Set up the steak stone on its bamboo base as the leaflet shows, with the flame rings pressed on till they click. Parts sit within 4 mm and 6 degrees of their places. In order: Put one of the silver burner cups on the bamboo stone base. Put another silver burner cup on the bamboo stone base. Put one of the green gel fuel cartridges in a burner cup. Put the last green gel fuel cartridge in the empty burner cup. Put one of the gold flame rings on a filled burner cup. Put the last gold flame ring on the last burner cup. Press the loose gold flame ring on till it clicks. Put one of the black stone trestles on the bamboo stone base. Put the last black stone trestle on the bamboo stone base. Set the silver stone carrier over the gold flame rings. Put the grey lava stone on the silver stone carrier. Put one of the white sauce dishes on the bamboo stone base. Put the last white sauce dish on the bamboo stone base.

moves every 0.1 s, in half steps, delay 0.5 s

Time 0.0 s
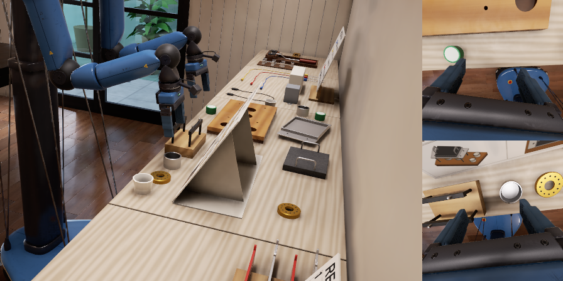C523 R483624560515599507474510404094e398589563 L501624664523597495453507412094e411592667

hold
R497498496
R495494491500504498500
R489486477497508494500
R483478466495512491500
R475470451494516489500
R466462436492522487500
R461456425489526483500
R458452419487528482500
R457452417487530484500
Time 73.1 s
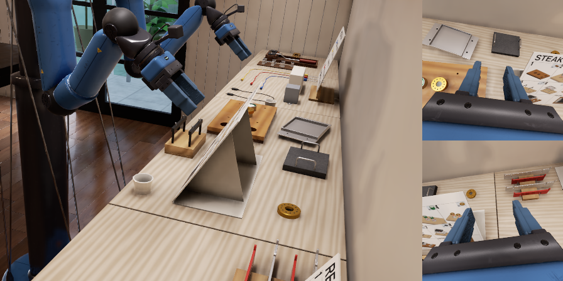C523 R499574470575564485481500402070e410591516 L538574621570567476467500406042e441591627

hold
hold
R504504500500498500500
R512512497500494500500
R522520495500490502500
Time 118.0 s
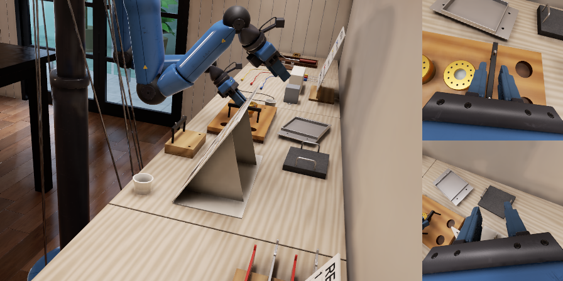C523 R561574562569567526535501406042e465591555 L548630653574564480473500404024e425592660

L500480500
L498466499
L496456498500502500500
L488454489500508500500
L478454477501516503510
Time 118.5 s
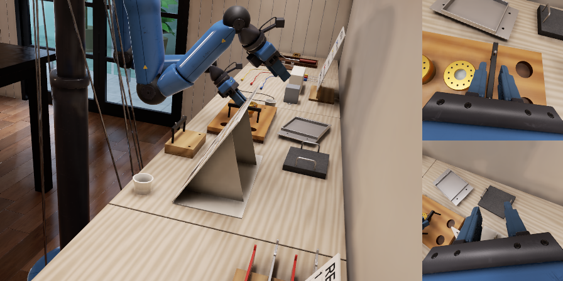C523 R561574562569567526535501406042e465591555 L548629653574564480473500404024e425592660

L458458460501528503500
L441462444501540503500
L425468431503550504500
L417474422502558505500
L413480420502562505500
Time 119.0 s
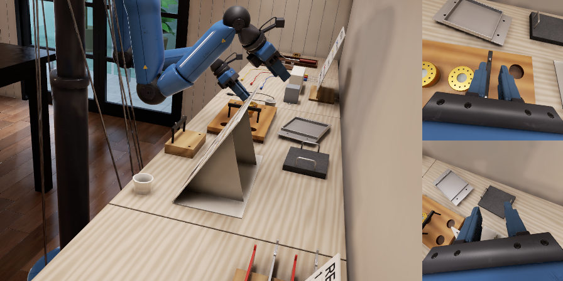C523 R561574562569567526535501406042e465591555 L545617650572565474465501406024e424592660

L410484421504564505500
L409488420504566505500
L409492420503570504500
L408496422504572502500
L407500424504570502500
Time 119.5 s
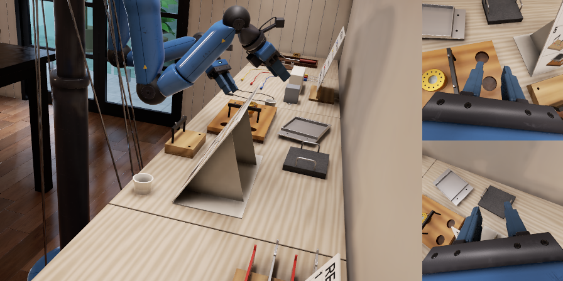C523 R561574562569567526535501406042e465591555 L525610632551568447428500430034e418592660

L414508427504566502500
L425514436504560502500
L441522449504548502500
L460528461502534501500
L476524476500520500500
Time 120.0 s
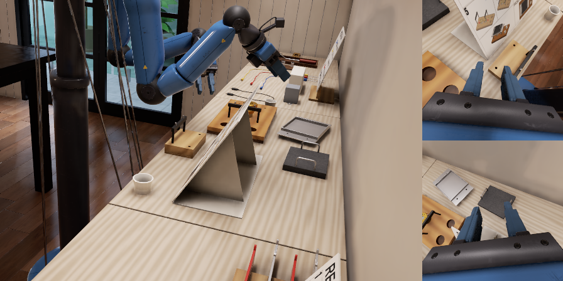C523 R561574562569567526535501406042e465591555 L500608611510571431401501487034e419592661

L490516488500508500500
L497510496
hold
L500500500
hold
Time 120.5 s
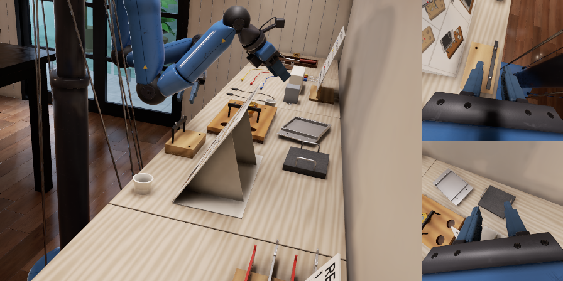C523 R561574562569567526535501406042e465591555 L486615598483573434403500526034e423592660

hold
L500504496
L497510492
L496520486
L496530482499502502500
L493534478
L494536477
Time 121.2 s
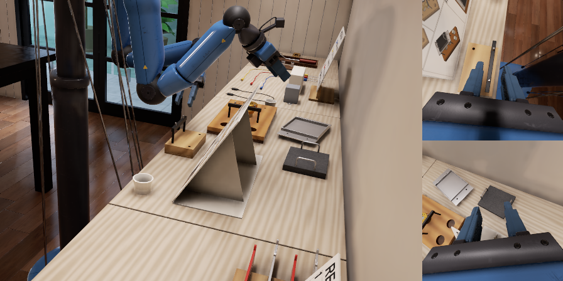C523 R561574562569567526535501406042e465591555 L486616597483573434403500526034e423592660

L495534479
L495530484
L496524486
L495518488
L497510494
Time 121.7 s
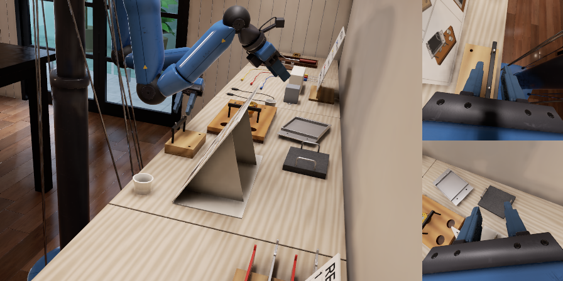C523 R561574562569567526535501406042e465591555 L485624592481573434404499527034e423592661

L499506497
hold
hold
L500500500500500500466
hold
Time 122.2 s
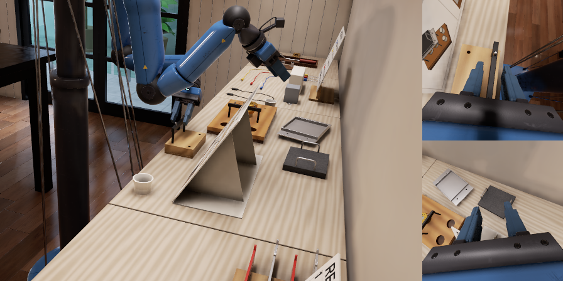C523 R561574562569567526535501406042e465591555 L484630589481573434404499527034e422592661

hold
hold
hold
hold
hold
hold
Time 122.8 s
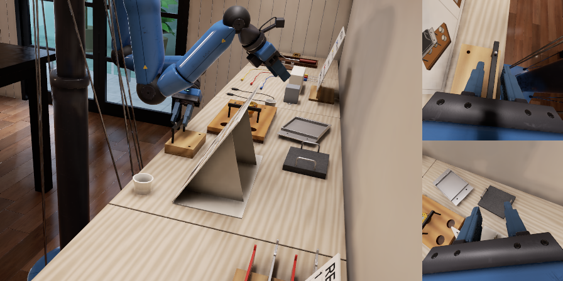C523 R561574562569567526535501406042e465591555 L484630589481573434404499527011e422592661

L498492499
L498480499
L500466500
L500456500
L500456504500498500500
L503464511500494500500
L508474520498488499500
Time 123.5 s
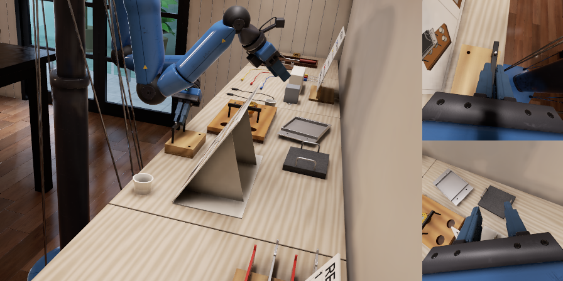C523 R561574562569567526535501406042e465591555 L484628589481573434404499527009e422592661

L510480532498482499500
L513482548500476500500
L516484556500470500500
L517488559500468500500
L518490557500468500500
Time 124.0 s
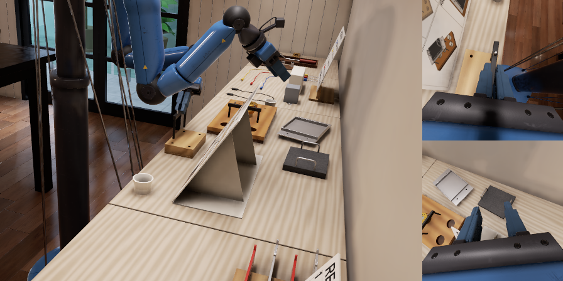C523 R561574562569567526535501406042e465591555 L485619591485573433402500522009e422592661

L514492546500472500500
L511494535500478500500
L508494524501486498500
L506496514502492501500
L503498506502496501500
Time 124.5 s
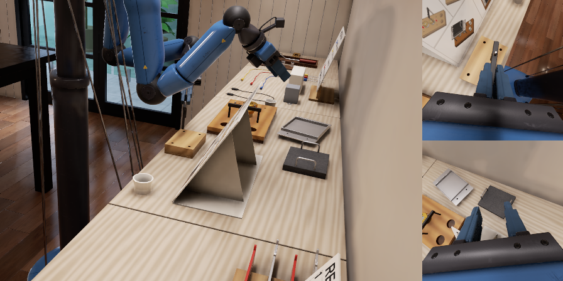C523 R561574562569567526535501406042e465591555 L489615606503573431400500495009e411591663

L501500503500498500500
hold
hold
B500501499
B504506494
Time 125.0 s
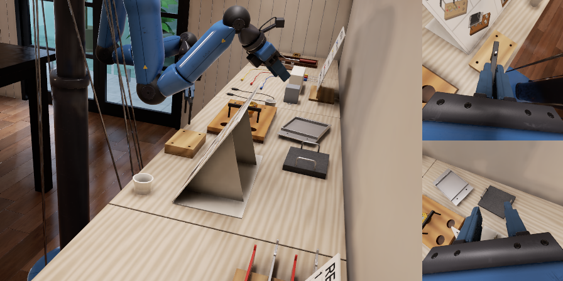C523 R561574562569567526535501406042e465591555 L491614612512573433402500482009e407590663

B510515484
B518526472
B525536462
B530543454
B534548448
B536550445
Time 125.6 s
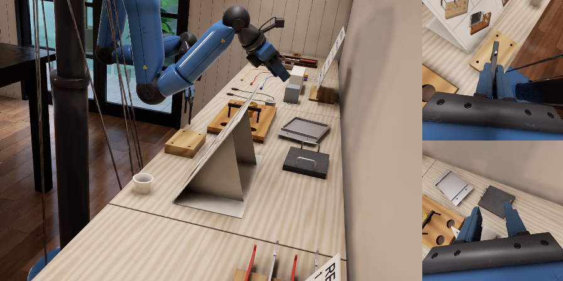C523 R561574561570567525533501406042e465591557 L491614612511573433401500483009e409590666

B536550444
B534547447
B531543452
B526537460
B519528469
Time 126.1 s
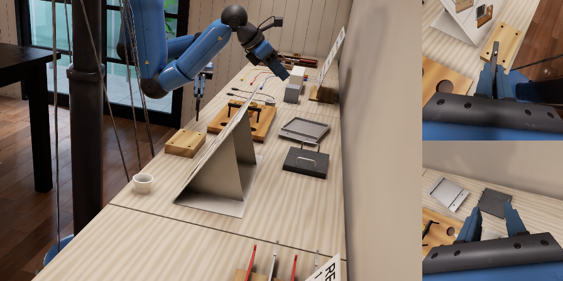C523 R562574565573567513517500402042e466591577 L502614626500573432400500500009e431590694

B512518480
hold
hold
hold
hold
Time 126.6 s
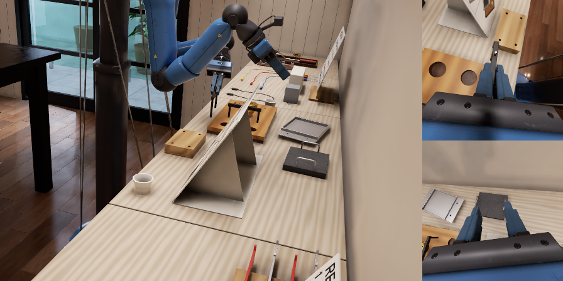C523 R565574567574567499499500400042e471591594 L517614639487573433402500519009e456590715

hold
hold
hold
hold
hold
